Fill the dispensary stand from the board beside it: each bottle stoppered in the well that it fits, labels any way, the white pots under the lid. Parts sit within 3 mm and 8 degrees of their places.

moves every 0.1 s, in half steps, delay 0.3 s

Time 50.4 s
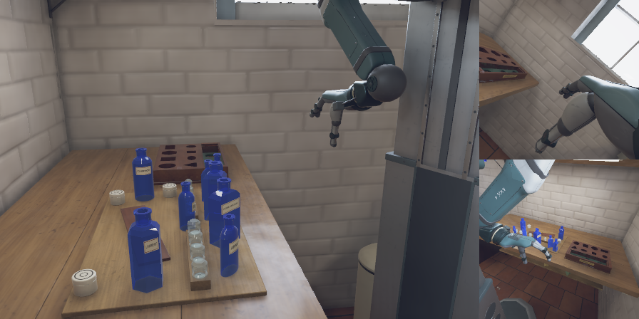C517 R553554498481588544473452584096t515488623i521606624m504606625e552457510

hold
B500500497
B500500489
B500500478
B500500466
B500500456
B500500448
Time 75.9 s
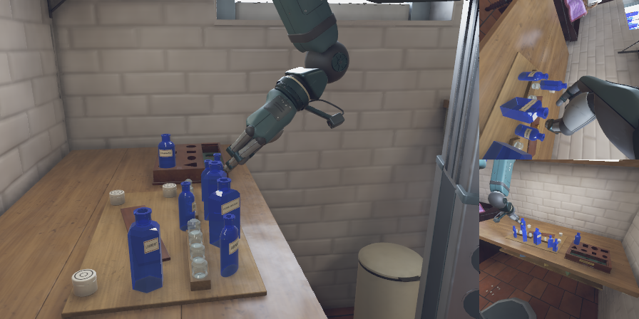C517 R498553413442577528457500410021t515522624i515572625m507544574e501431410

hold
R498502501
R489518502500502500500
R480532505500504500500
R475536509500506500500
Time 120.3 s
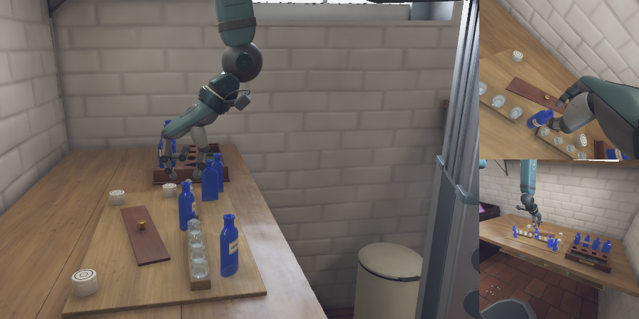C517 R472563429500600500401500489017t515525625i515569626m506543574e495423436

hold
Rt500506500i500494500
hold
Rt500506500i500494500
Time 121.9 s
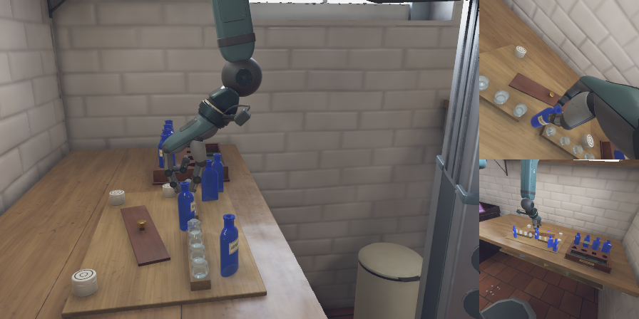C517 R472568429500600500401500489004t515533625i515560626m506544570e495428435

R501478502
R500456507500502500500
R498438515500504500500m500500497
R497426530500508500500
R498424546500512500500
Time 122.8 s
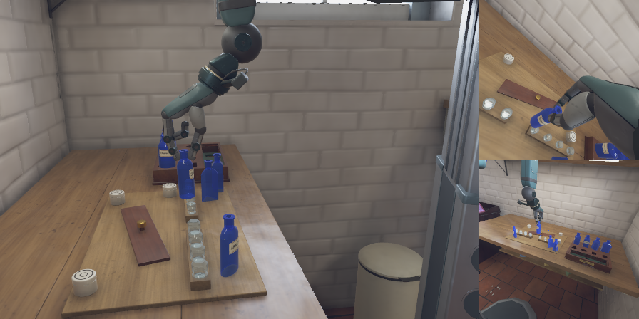C517 R472551435500600500400500495004t516533624i515560626m507544564e498411440

R489494608500526500500
R490498610500526500500
R491500611500526500500
R491502611500524500500
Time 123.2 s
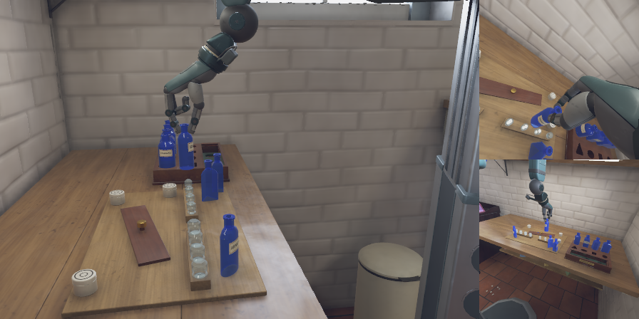C517 R470544451500600500400500510005t516533625i515560626m507545563e501403454

R491502611502524499500
R491502611500522500500
R492502608500522500500
R493502610500520500500
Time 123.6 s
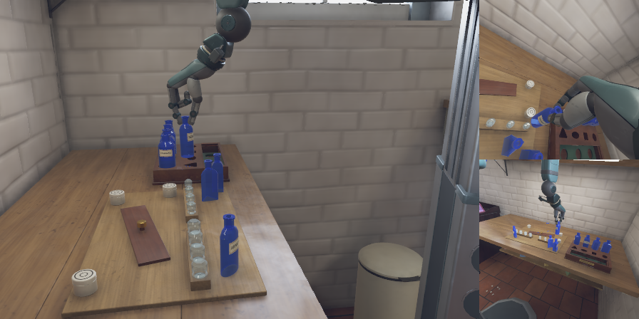C517 R467544477500600500405500531005t516533625i515560626m507545563e504403469

R493500610503520501500
R491500611501518502500
R492500608500518500500
R492502608500516500500
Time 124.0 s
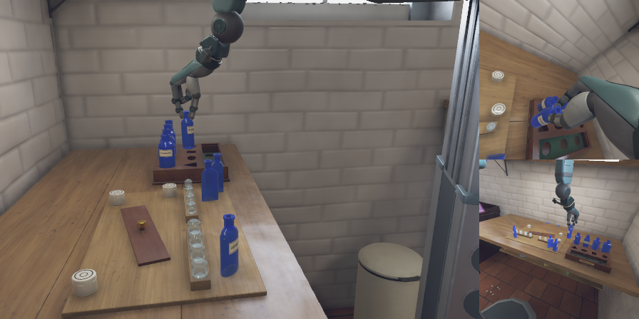C517 R465544500500600499412501547005t516533625i515560626m507545563e508406482

R492500608501516502500
R492502608501516502500
R492504608500514500500
R492508606502512499500
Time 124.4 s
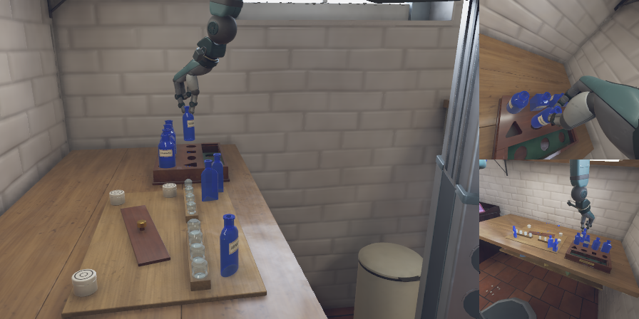C517 R462545523500600499419500558005t516533625i515560626m507545563e513410492

R492516599503512501500
R494528586501510502500
R496538566500508500500
R496542547
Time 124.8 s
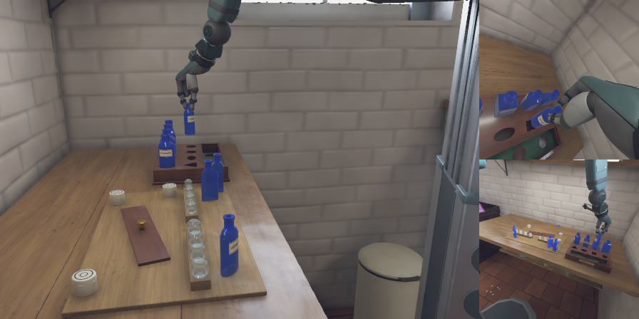C517 R460546546500600499426501567005t516533625i515560626m507545563e517417500

R498534527503502501500
R500524512
R500512504501502502500
hold
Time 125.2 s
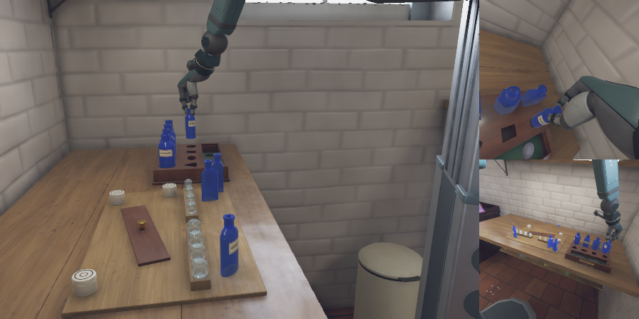C517 R458553561501600499430501571005t516533625i515560626m507545563e519431505

hold
hold
R500504500
R500508500
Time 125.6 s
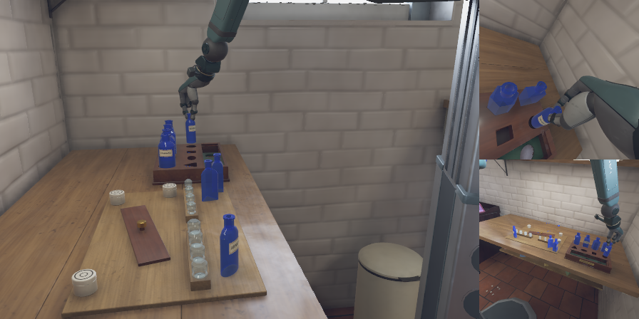C517 R458557563500600500430500572005t516533625i515560626m507545563e520435506

R500510500
R498512501
R498520501
R498524501
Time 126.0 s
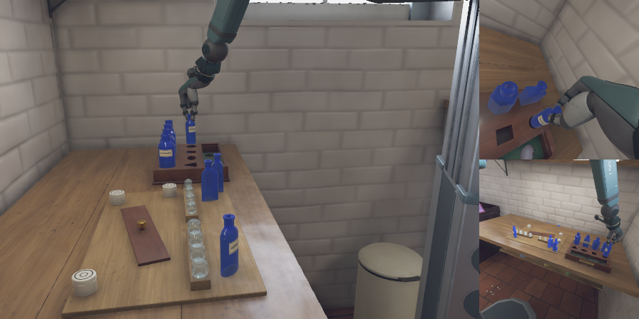C517 R458558563500600500430500572005t516533625i515560626m507545563e520436506

R499516498
R500504500
hold
hold
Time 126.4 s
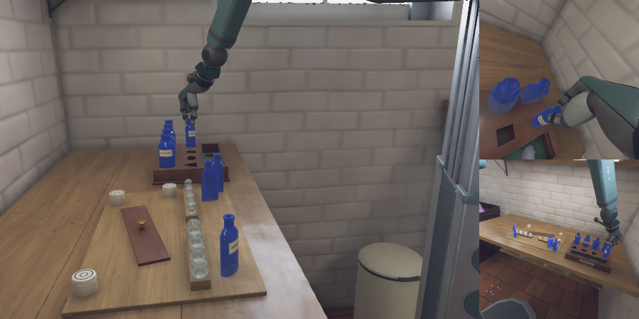C517 R458561563500600500430500572005t516533625i515560626m507545563e520441506

R501510497
R502520496
R502524496
R500520500t499509497
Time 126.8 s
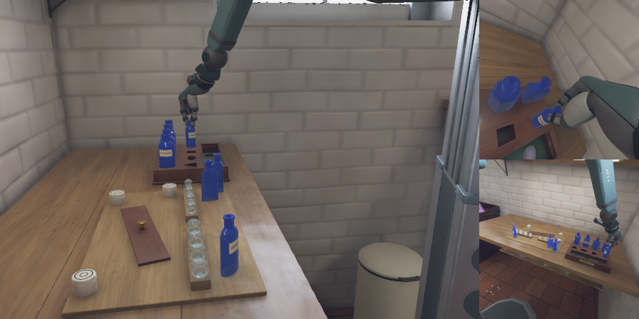C517 R458562563500600500430500572005t516533625i515560626m507545563e520441506

R500516500
R500510500
hold
R500502500
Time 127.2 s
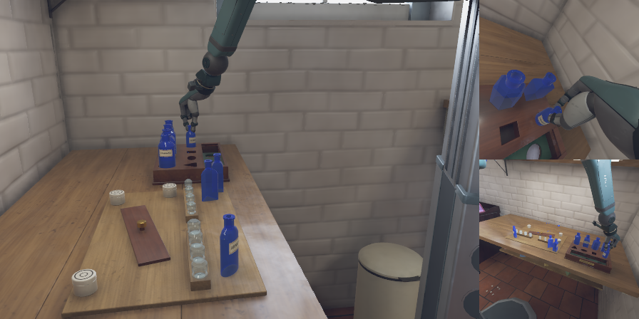C517 R458567563500600500430500572005t516533625i515560626m507545563e520446505

hold
hold
Rt500507498i501492498
Rt500502499i500497499
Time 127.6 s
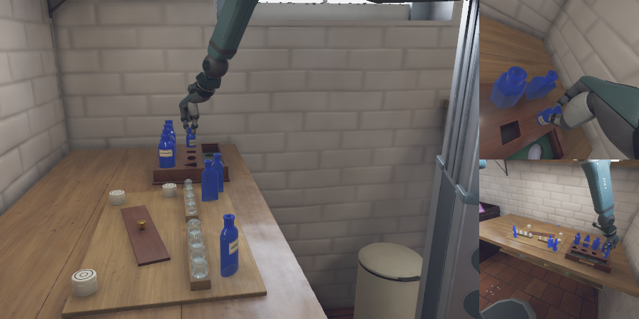C517 R458568563500600500430500572005t515533624i515560626m507545563e520447505

Rt500499500i500501500
Rt500497500i500503500
Rt500495500i499505500
Rt500491500i499510500m500499505
Rt501494500i500507500m500499504
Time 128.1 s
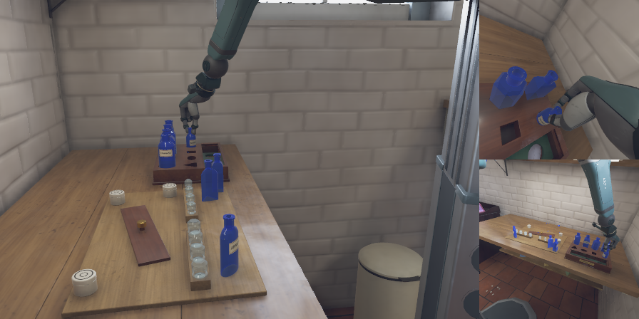C517 R458569563500600500430500572007t515531624i515561626m507545563e520447505

Rt500497500m500499508
Rm500500505
Rm500500503
Ri500499500m500500502
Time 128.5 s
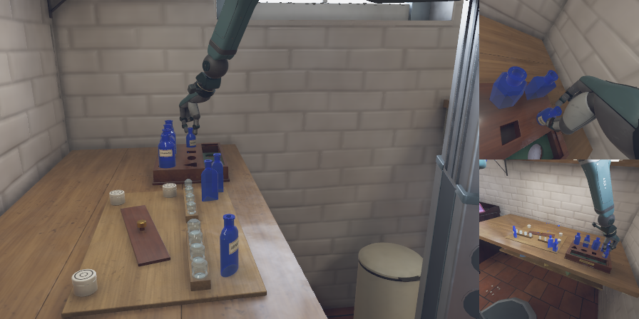C517 R458568563500600500430500572018t515524624i515570626m507544566e520447505

Rm500500502
hold
Rm500500502
Rm500500502
R500498500
R502490499
R502480496
R504464488498502501500
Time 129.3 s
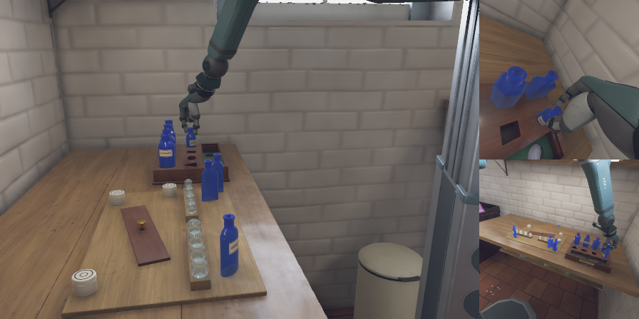C517 R458568563500600500430500572018t515524624i515569626m507543573e520447505

R509450476497504502500
R518450456496506505500
R526456439494508506500
R533470423491510508500
